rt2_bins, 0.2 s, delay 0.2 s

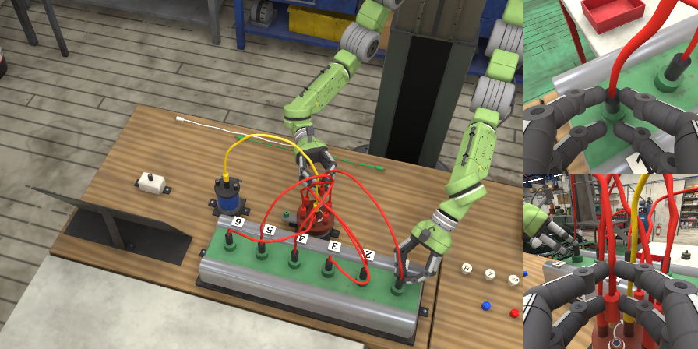R 593 -202 982, 86 51 -1, 51 -86 0, 2, tips 19 -8 144, 18 10 146, -18 12 145, -18 -12 145. L 783 56 951, 65 -33 -69, -49 -87 -4, 10, tips 18 14 145, 18 -12 146, -18 -11 145, -18 11 145. Base. Camera 1535 -44 2252, -58 -20 -79, -30 95 -2

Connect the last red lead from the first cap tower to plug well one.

0 128 128 128 129 127 129 255 128 128 128 128 128 128 128 128 128 128 128 128 126 129 130 128 128 128 203 127 127 128 128 130 128 128 128 128 128 128 128 128 128 128
